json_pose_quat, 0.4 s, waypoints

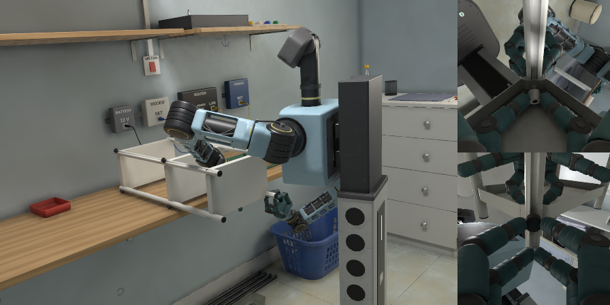R 237 -63 799, 14 70 70, 21 67 -71, 12, tips 19 -14 130, 19 14 131, -19 6 128, -19 -6 128. L 287 -31 843, -53 -55 -64, -17 -67 72, 112, tips 19 92 115, 19 -92 115, -19 -11 131, -19 14 133. Base. Camera -421 1307 1346, 50 -83 -23, -86 -50 -8
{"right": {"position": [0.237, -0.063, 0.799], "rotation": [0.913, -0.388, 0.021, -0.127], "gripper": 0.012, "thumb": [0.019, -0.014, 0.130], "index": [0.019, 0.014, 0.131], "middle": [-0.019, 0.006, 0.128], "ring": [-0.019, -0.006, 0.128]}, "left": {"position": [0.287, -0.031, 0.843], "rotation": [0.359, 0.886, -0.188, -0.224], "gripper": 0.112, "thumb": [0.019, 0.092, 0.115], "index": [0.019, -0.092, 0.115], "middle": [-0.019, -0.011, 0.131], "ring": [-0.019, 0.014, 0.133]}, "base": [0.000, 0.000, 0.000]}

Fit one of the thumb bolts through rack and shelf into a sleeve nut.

{"right": {"position": [0.237, -0.062, 0.801], "rotation": [0.911, -0.391, 0.027, -0.128], "gripper": 0.000, "thumb": [0.019, -0.002, 0.125], "index": [0.019, -0.006, 0.121], "middle": [-0.019, -0.005, 0.123], "ring": [-0.019, 0.004, 0.123]}, "left": {"position": [0.283, -0.033, 0.839], "rotation": [0.362, 0.883, -0.191, -0.229], "index": [0.019, -0.091, 0.116], "middle": [-0.019, -0.001, 0.127], "ring": [-0.019, 0.006, 0.130]}}
